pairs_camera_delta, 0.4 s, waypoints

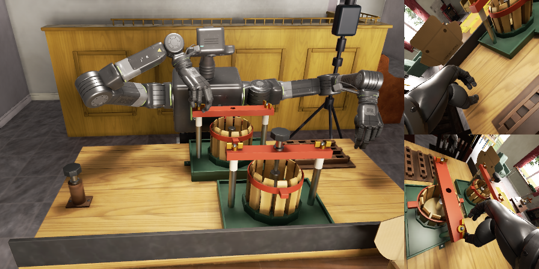R -10 -101 1108, -1 89 46, 76 31 -58, 40, tips 13 20 124, 24 75 125, 6 75 125, -10 40 66, -22 39 60. L 546 30 1102, -1 89 46, 19 -45 87, 19, tips 15 -29 125, 24 -64 126, 7 -64 126, -10 -40 66, -21 -39 60. Base. Camera 674, 0 -89 -46

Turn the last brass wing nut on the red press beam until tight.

R: position x=-1 y=-2 z=+3 rotation rx=+0.0 ry=+0.1 rz=+0.0 grip=+13 thumb thumb_x=+7 thumb_y=-12 thumb_z=+0 index index_x=+0 index_y=+1 index_z=+0 middle middle_x=+0 middle_y=+1 middle_z=+0 ring ring_x=+0 ring_y=+0 ring_z=+0 little little_x=+0 little_y=+0 little_z=+0 | L: position x=+0 y=+0 z=+0 thumb thumb_x=+0 thumb_y=+0 thumb_z=+0 index index_x=+0 index_y=+0 index_z=+0 middle middle_x=+0 middle_y=+0 middle_z=+0 ring ring_x=+0 ring_y=+0 ring_z=+0 little little_x=+0 little_y=+0 little_z=+0 | base forward=+0 left=+0 turn_left=+0.0
